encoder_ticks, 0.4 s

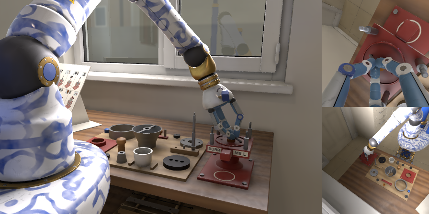R joints -5 43 -33 102 -9 31 -102, 505 -273 104, 0 -47 -88, -2 88 -47, 0, tips 0 -7 147, 7 4 147, -7 4 146. Torso joints 530. Camera -244 -387 352, 89 41 -23, 42 -91 0
1988,2537,1674,3212,1943,2396,892,0,0,-7,147,7,4,147,-7,4,146,530

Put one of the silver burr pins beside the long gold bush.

1990,2539,1675,3211,1944,2395,891,0,0,-3,144,-1,0,142,-1,0,143,530
